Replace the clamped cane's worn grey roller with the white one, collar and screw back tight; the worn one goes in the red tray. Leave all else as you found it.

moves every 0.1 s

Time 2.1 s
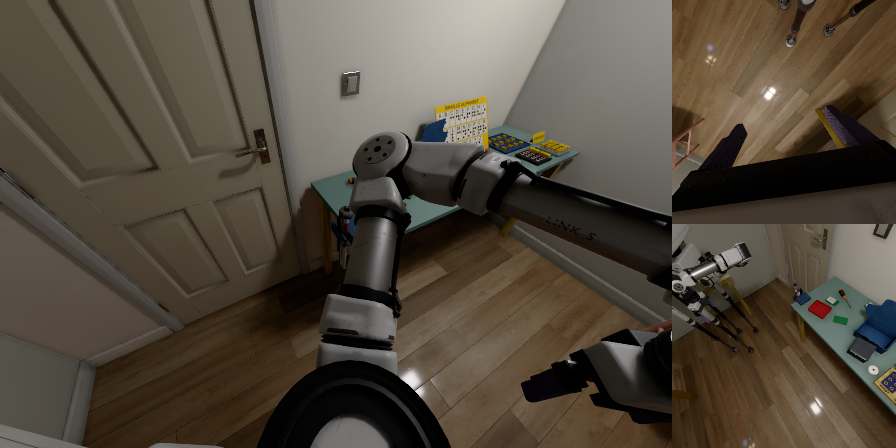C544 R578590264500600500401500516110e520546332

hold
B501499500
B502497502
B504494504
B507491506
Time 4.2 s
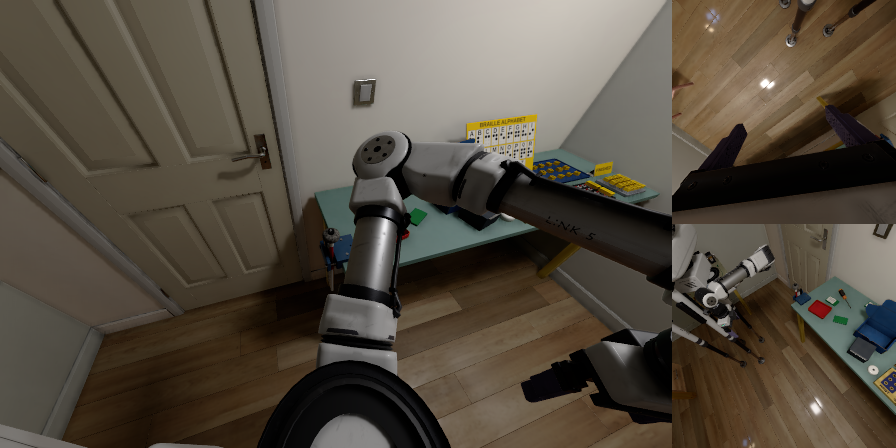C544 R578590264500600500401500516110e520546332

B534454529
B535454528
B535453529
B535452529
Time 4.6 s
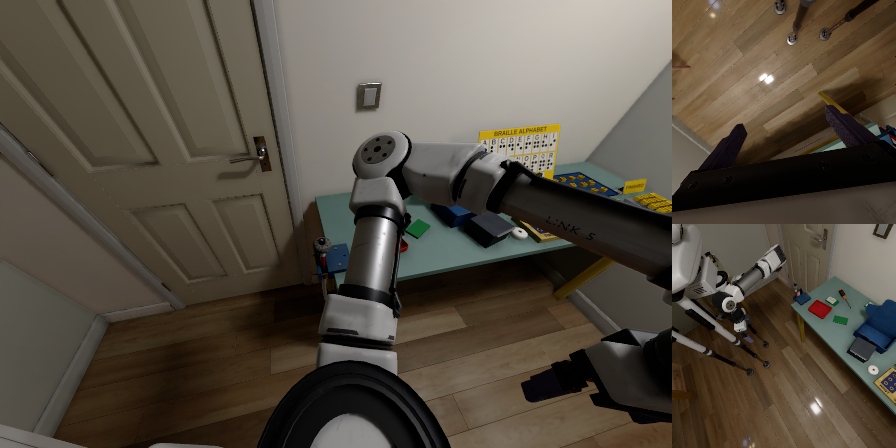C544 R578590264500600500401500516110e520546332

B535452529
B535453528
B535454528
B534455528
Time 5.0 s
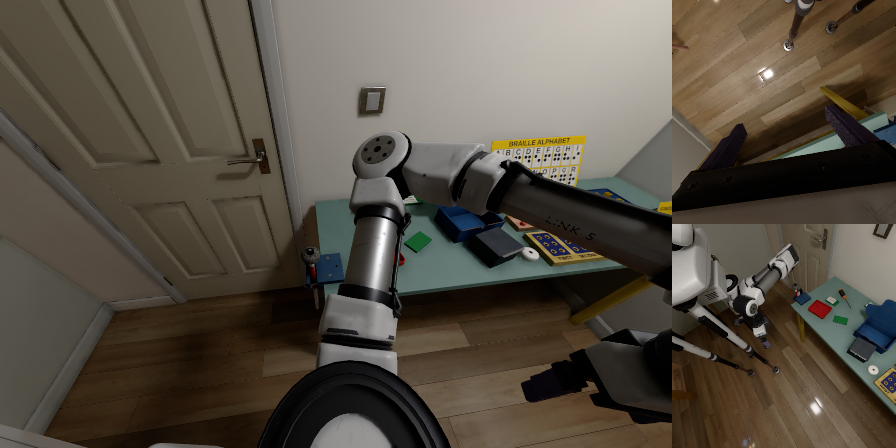C544 R578590264500600500401500516110e520546332

B534455528
B533456527
B531457526
B530459525
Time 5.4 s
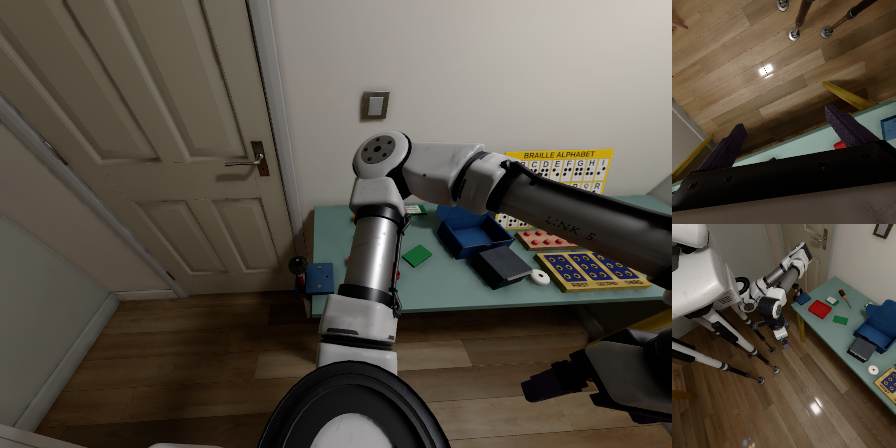C544 R578590264500600500401500516110e520546331

B529461524
B528463523
B526464522
B524466520
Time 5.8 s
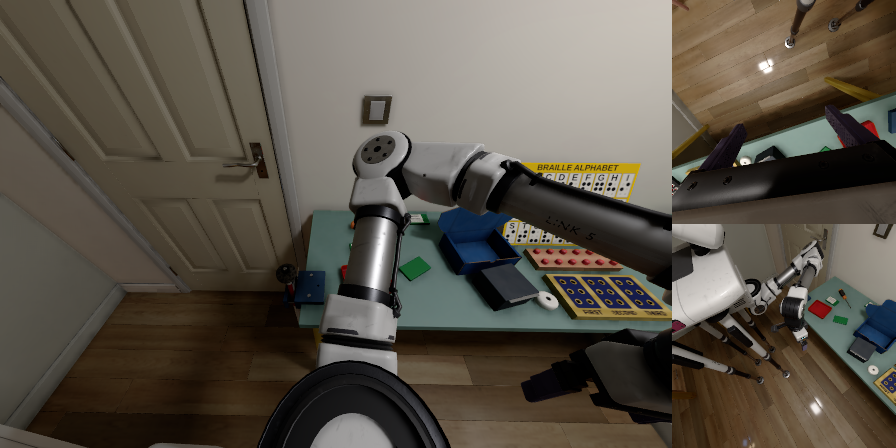C544 R578590264500600500401500516110e520546331

B522469519
B521472517
B519475516
B517477514
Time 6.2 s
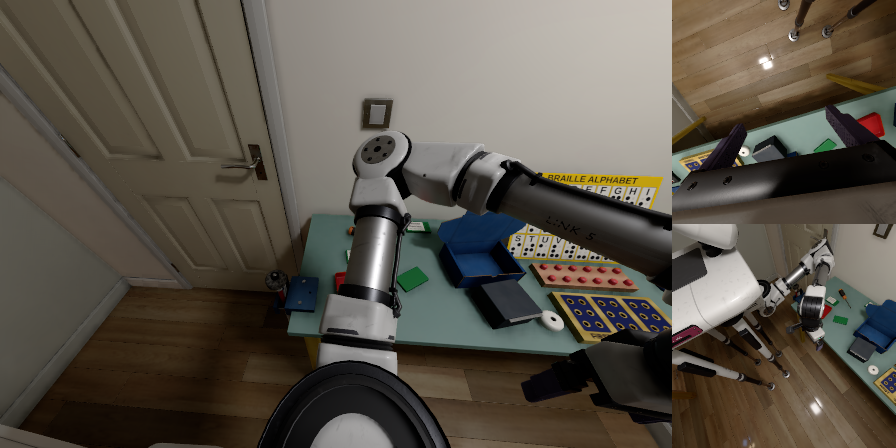C544 R578590264500600500401500516110e520546331

B514480512
B512483510
B510486508
B508489507
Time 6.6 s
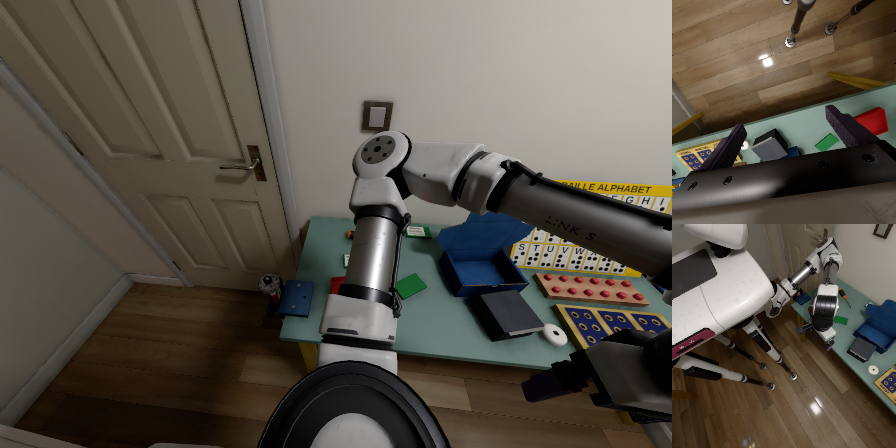C544 R578590264500600500401500516110e520546332

B505492505
B503496503
hold
hold
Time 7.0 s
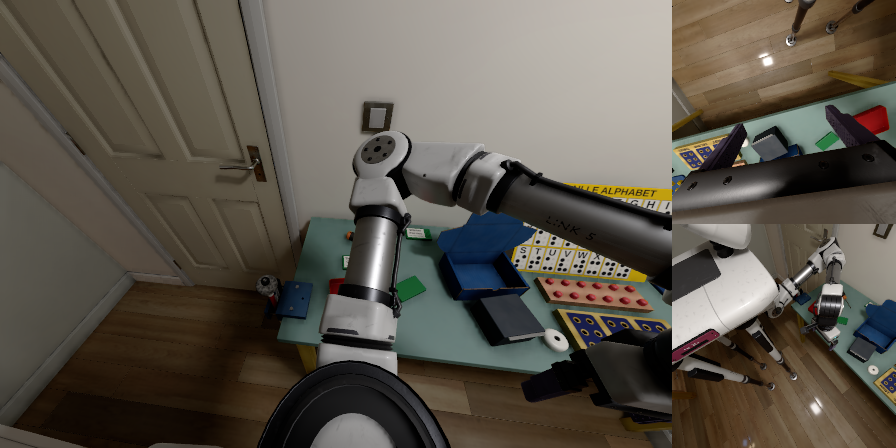C544 R578590264500600500401500516110e520546332

hold
hold
R497501505500501500460
R492502511500502500460
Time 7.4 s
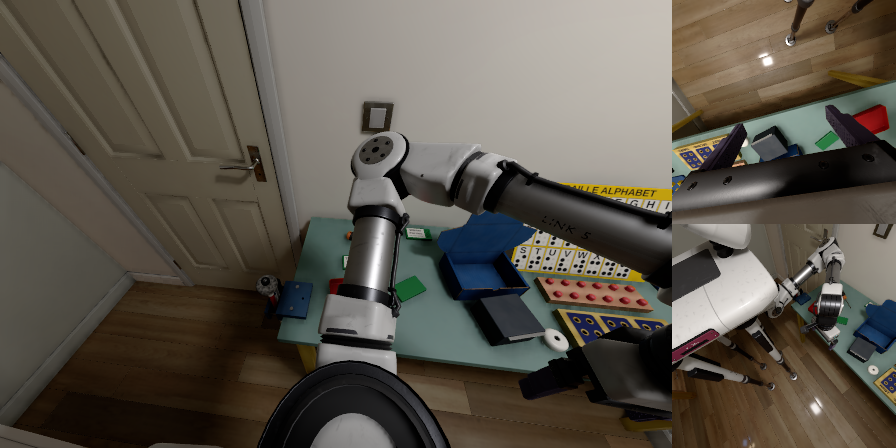C544 R577590265500600500401500517110e520547332

R484503522500504500460
R476504531500506500460e458518511
R469506541500507500460e438514508
R463508547500508500460e425509500
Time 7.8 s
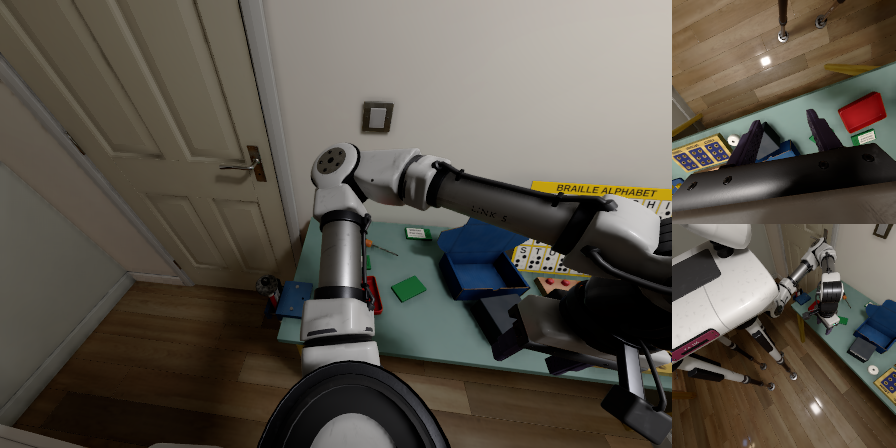C544 R566593279500600500403500525054e503553335

R460508548500509500460e417506492
R457508547500510500468e417505483
R456508545501510500500e420503475
R454509543501510500500e425504468
